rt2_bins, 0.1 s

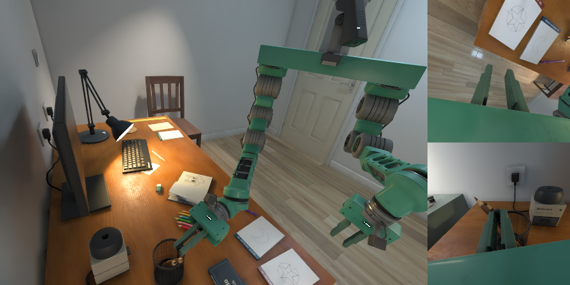R 824 -185 123, 97 -24 -10, -22 -96 14, 9. L 560 173 133, -7 -26 -96, -25 -93 27, 26. Base. Camera 1071 -3 597, -80 -38 -47, -48 87 11

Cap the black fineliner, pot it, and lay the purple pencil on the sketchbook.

0 128 128 128 128 128 128 255 128 128 128 128 128 128 191 128 128 128
